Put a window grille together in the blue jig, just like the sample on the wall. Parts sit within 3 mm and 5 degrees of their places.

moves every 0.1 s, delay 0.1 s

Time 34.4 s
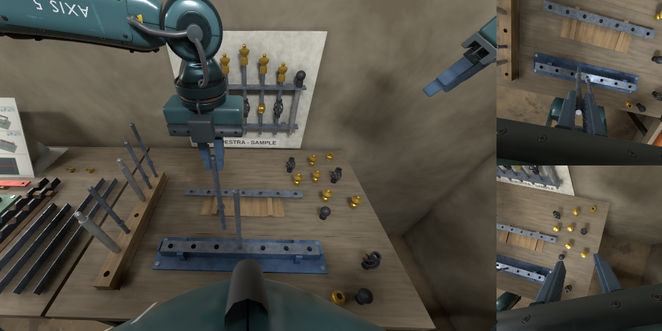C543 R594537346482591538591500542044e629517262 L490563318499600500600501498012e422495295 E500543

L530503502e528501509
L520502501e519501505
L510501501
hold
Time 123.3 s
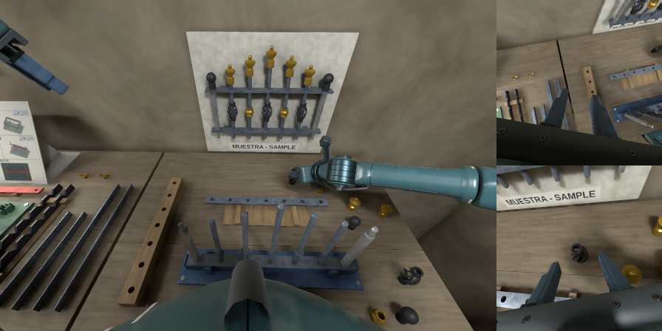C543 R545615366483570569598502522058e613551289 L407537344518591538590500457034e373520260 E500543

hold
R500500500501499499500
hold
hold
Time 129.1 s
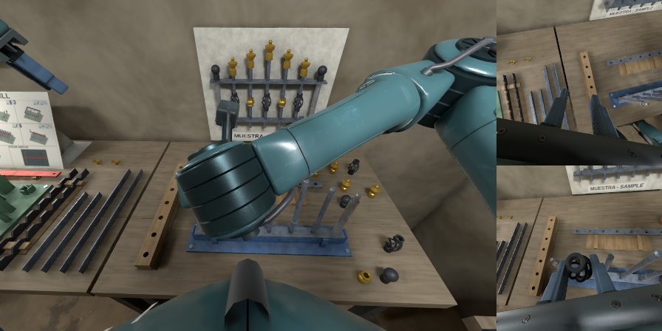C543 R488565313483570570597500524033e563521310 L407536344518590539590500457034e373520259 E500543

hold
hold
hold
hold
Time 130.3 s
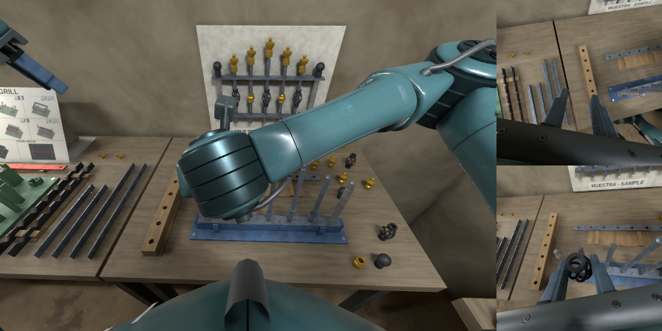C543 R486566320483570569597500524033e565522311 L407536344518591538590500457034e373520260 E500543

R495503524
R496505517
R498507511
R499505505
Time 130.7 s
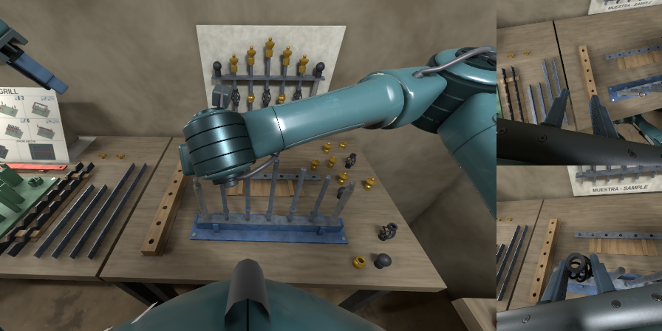C543 R484567329483570569597500524033e565524311 L407536344518591538590500457034e373520260 E500543

hold
hold
hold
R500502499
R500504499
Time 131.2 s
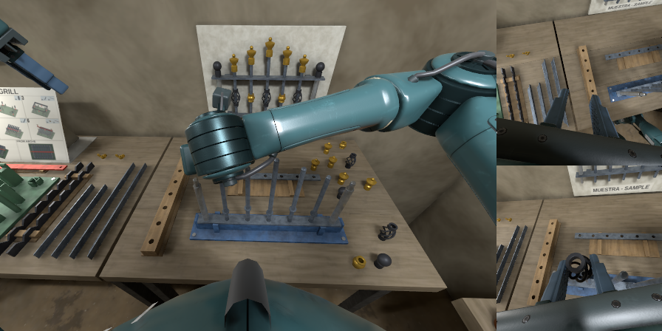C543 R484568330483570569597500524033e565525311 L407536344518591538590500457034e373520260 E500543

R500505499
R500504500
R500504500
R500504500
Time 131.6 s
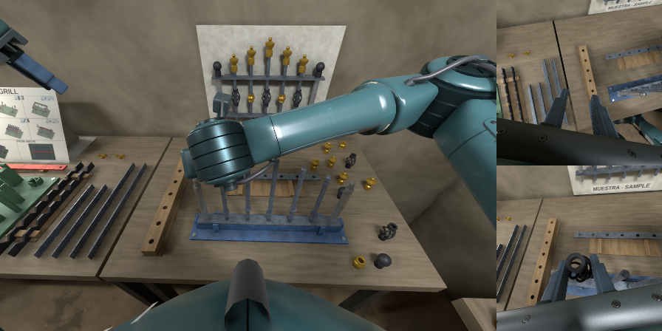C543 R484570330483570569597500524033e565526312 L407536344518591538590500457034e373520260 E500543

R500504500
R500504500
hold
hold
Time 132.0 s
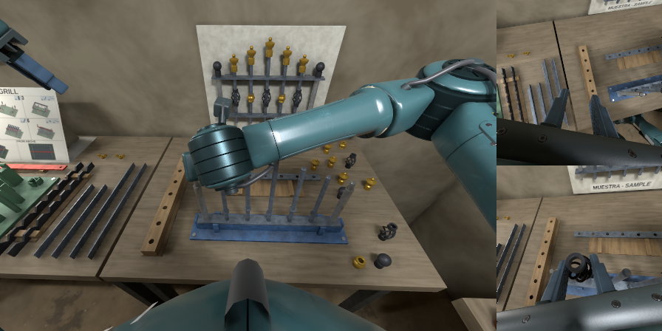C543 R484572330483570569597500524033e565527312 L407536344518591538590500457034e373520260 E500543

hold
R500508499
R500517499
R500528500
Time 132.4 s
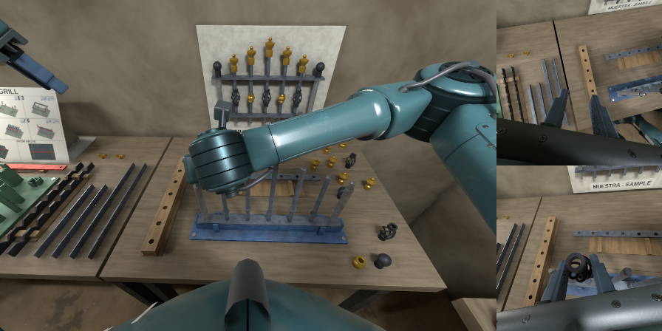C543 R484575329483570569597500524033e565529312 L407536344518591538590500457034e373520260 E500543

R500535500e498516502
R500539500e495518501
R500540500
R500541500
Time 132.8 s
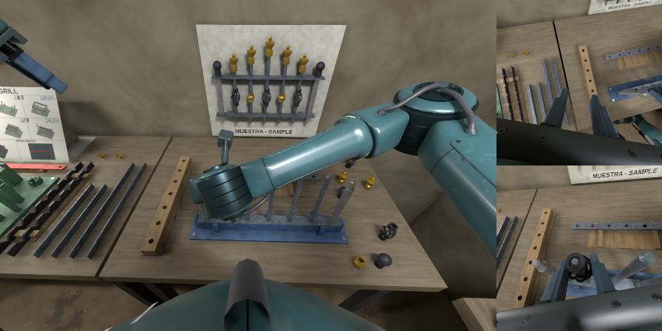C543 R484590330483570569597500524033e563535313 L406535344518591538590500457034e373519261 E500543

R500537499
R500531499
R500523500
R500516500
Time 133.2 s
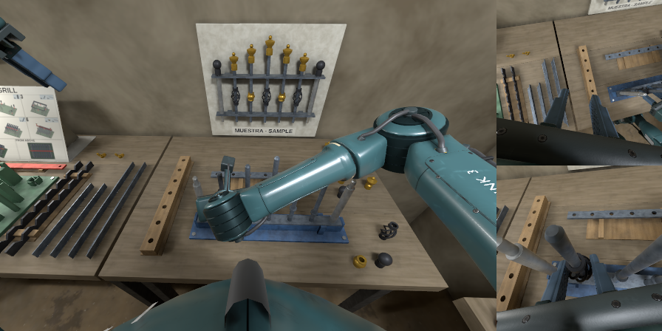C543 R484604329483570569597500524033e562544312 L407535344518591538590500457034e373519261 E500543

R500512499
hold
hold
R500503500
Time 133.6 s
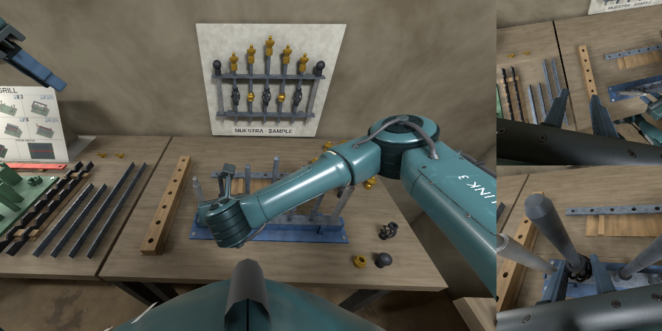C543 R484606330483570570597500524033e561546312 L407535344518590538590500457034e373519261 E500543

hold
R500500500500500500500
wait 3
R500500500500500500515
hold
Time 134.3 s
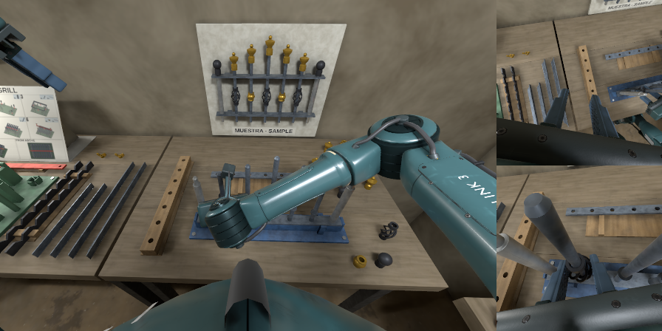C543 R484606329483570570597500524033e561546312 L406535344518591538590500457034e373519261 E500543

hold
hold
hold
R502499493
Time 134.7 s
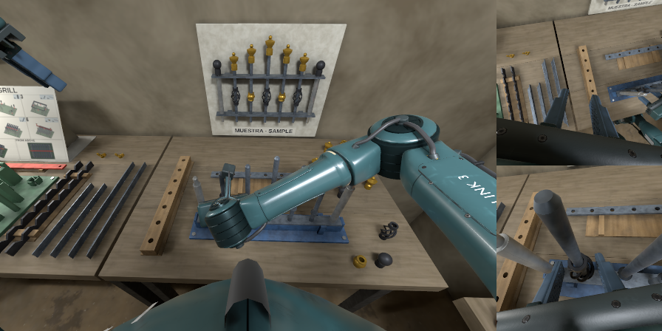C543 R484606329483570570597500524048e561546312 L407535344518591538590500457034e373519261 E500543

R504497485
R506486479
R506473477
R504459484500501500500e502478502
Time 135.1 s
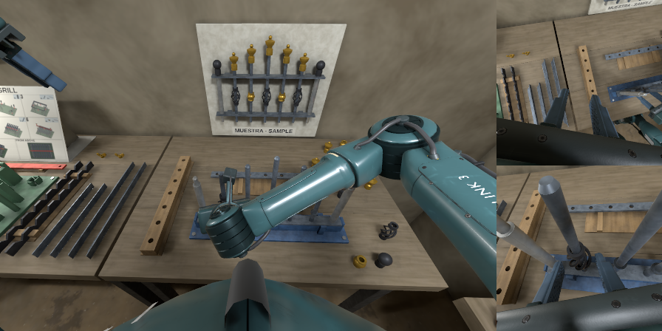C543 R486602323483570570597500524048e562544312 L407535344518591538590500457034e373519261 E500543

R502450494499502500500e501472502
R500445500499502500500e500468499
R500444500500502500500
R500444500500502500500
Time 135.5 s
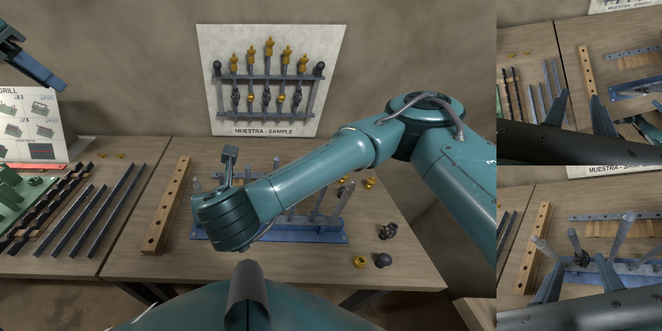C543 R487582320484570570598501522048e563532312 L407536344518590538590500457034e373519260 E500543

R500444501500502500500
R501444502500502500500e503459492
R504445503500503500500e506454489
R516455510500503500500
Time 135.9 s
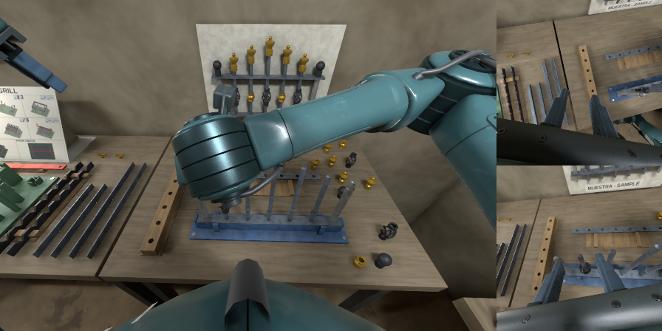C543 R487557320486570570598501519048e564516309 L406535344518591538590500457034e373519260 E500543

R530469518500503500500
R540492524500503500500
R543512526
R543524526500502500500
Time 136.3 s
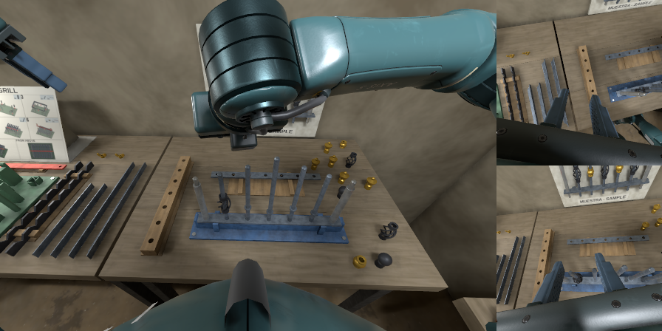C543 R500548328489570571599501515048e581516306 L407535344518590538590500457034e373519260 E500543

R543526526500503500500
R543527525
R543528525500502500500
R543528525
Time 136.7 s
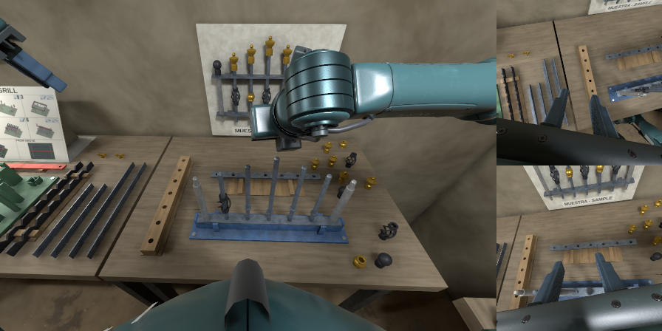C543 R518559339491570571599501512048e600526300 L407535344518590538590500457034e373519260 E500543

R543528525500502500500
R543527525
R543527525500502500500
R543527525501502500500
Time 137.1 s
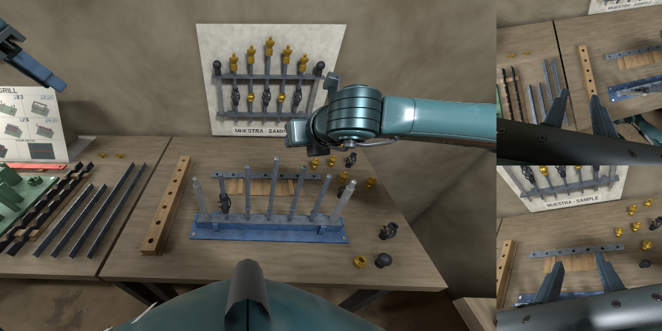C543 R536571350493570571600501510048e614535290 L407535344518590538590500457034e373519260 E500543

R542527525501502500500
R542527525500502500500
R543527525500502500500
R542527525500502500500
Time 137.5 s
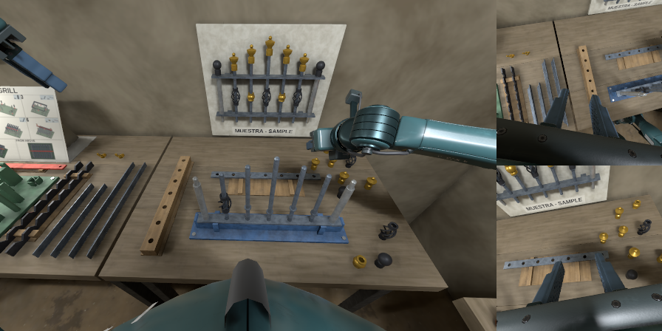C543 R554582360495570571600501507048e621541281 L407535344518590538590500457034e373519261 E500543

R542527525500502500500e507506489
R543527525500502500500e505505492
R543527525501502500500e503505495
R543528524500502500500
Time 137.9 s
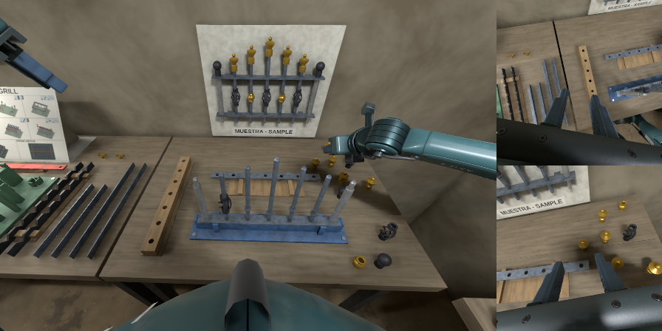C543 R572594371497570571600500504048e623543277 L406536344518591538590500457034e373519261 E500543

R542526525500502500500
R542527525500502499500
R541526524501502499500
R538524522501502500500
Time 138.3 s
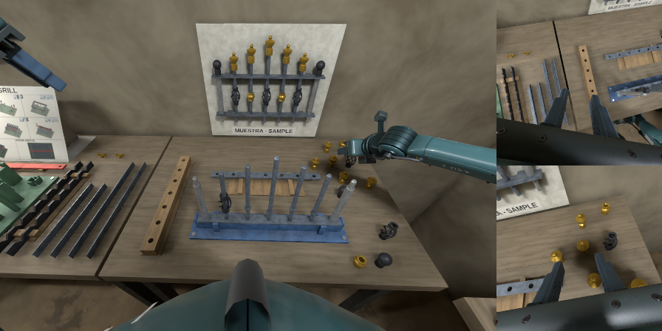C543 R590605382499570571600500501048e622547279 L407535344518590538590500457034e373519261 E500543

R533521519500502500500e491505512
R525515515
R516509511
R508505505
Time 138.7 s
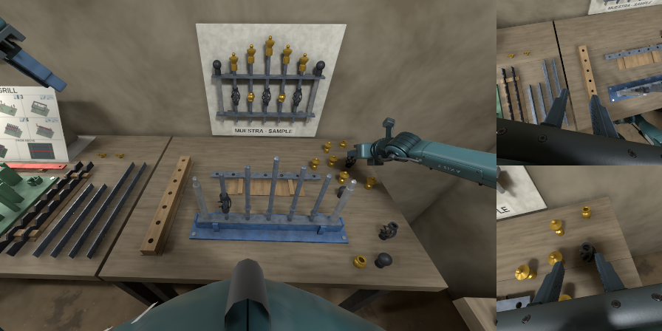C543 R603614389501570572600500499048e619549283 L407535344518590538590500457034e373519260 E500543

hold
hold
R500507505500501500510e494500506 Le498494498
R501515510e488504510
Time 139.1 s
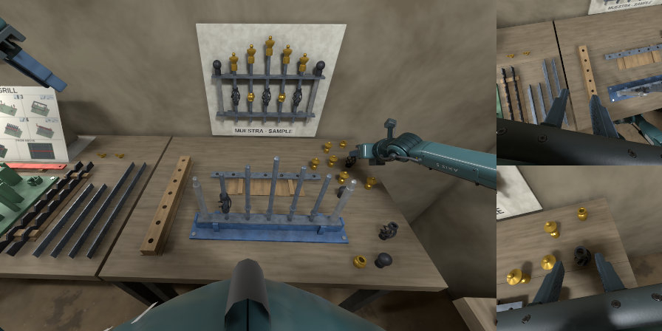C543 R604615390501570572600500499048e618549284 L407535344518591538590500457034e373519260 E500543

R501521514501501500500e483510516
R501524514
R500520513
R501517510
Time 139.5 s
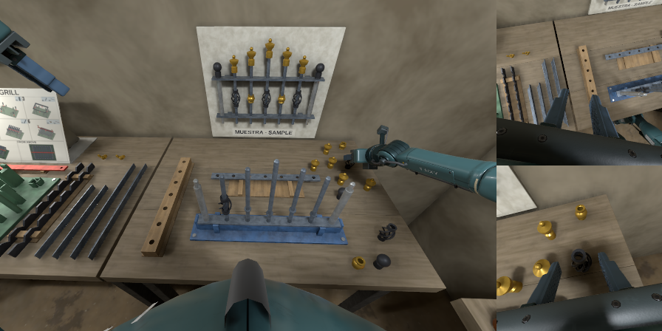C543 R605625396502569572600500498058e610556290 L407537344518591538590500457034e373520260 E500543

R501514509
R500512507
R500506504
hold
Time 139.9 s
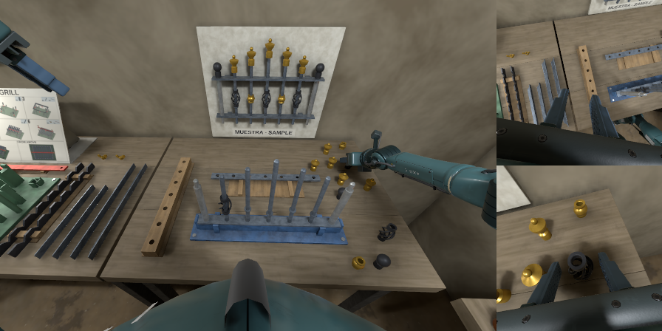C543 R605631399502569572600500498058e605559293 L407537344518591538590500457034e373520260 E500543

hold
R500500500
R500500500500500500460
R500500500500500500460
R500500500500500500460
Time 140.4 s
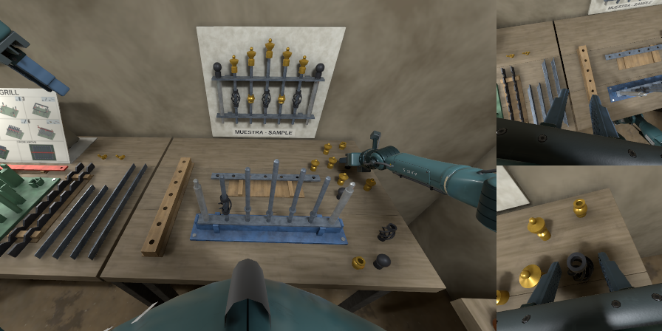C543 R605631399502569572600500498054e605559293 L407537344518591538590500457034e373520260 E500543

R500500500500500500460
R500500500500500500460
hold
R500499500
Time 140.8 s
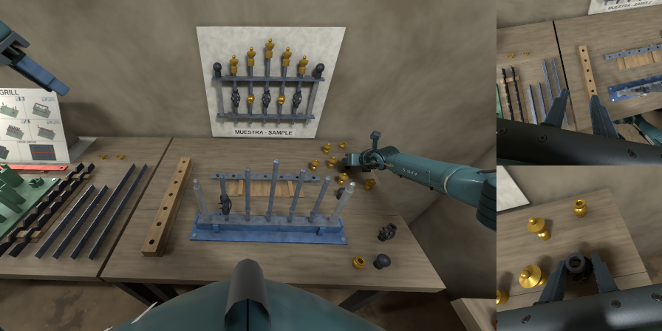C543 R605631399502569572600500498037e605559293 L407537344518591538590500457034e373520260 E500543

R500491500
R499481499
R495470493
R490463485500499500500
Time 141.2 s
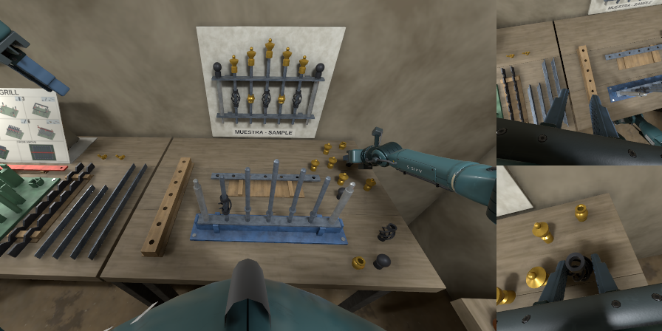C543 R604624398502569572600500498037e609555291 L407537344518591538590500457034e373520260 E500543

R483463474
R477465466500499501500
R474467463500498501500
R474467462
